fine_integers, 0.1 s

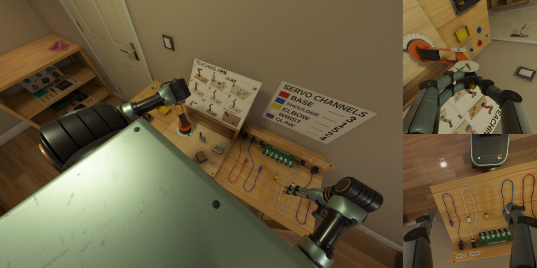R 433 -238 221, 0 0 -100, 0 100 0, 126, tips 0 -75 146, 12 74 147, -12 74 147. L 450 526 333, 37 59 -72, 25 68 69, 17, tips 0 18 145, 12 -17 145, -12 -16 145. Base. Camera 103 46 879, 38 34 -86, 66 -75 0
43282,-23785,22134,-1,-31398,25,12610,0,-7492,14557,1151,7365,14673,-1152,7365,14673,45013,52638,33261,5470,26333,10252,1714,0,1796,14526,1151,-1688,14539,-1151,-1568,14493,0,0,0

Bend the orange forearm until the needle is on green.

43290,-23766,22137,-1,-31393,23,12610,0,-7487,14560,1152,7360,14675,-1151,7360,14675,44931,52508,32778,5415,25256,12248,220,0,-646,13310,1151,162,13856,-1151,126,13833,2,12,1
